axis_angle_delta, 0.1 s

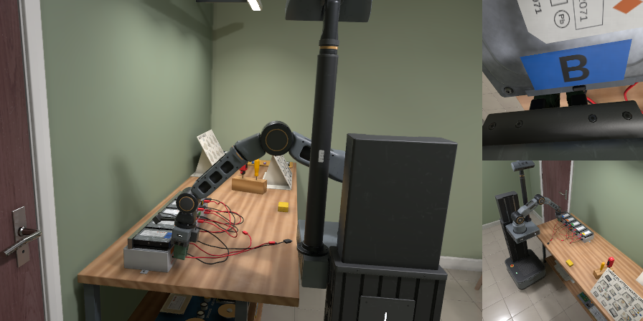R 49 577 49, 1 15 -99, 100 -3 1, 12. Base. Camera -1046 283 598, 98 9 -20, 10 -99 3

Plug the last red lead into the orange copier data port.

position: 0.0 1.0 0.0; rotation: 0.98 0.08 0.16 0.9; gripper: 0.0
base: 0.0 0.0 0.0
